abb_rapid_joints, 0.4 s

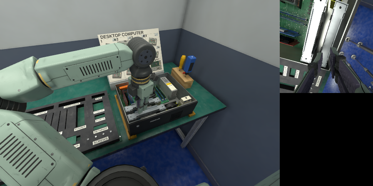R joints -46 111 67 129 60 93 -16, 521 -143 132, 0 0 -100, -95 -31 0, 18. Torso joints 613. Base. Camera 233 -29 513, 67 -26 -69, -36 -93 0
MoveAbsJ [-45.6,111.0,67.3,128.8,59.5,93.3,-16.1], vmax, fine, tool0;
g_MoveTo 17.6;
Set_torso [613.2];
Set_base [0.0,0.0,0.0];

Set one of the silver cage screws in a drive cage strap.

MoveAbsJ [-52.8,109.9,65.4,131.3,58.9,93.9,-29.3], vmax, fine, tool0;
Set_base [0.0,0.1,0.0];
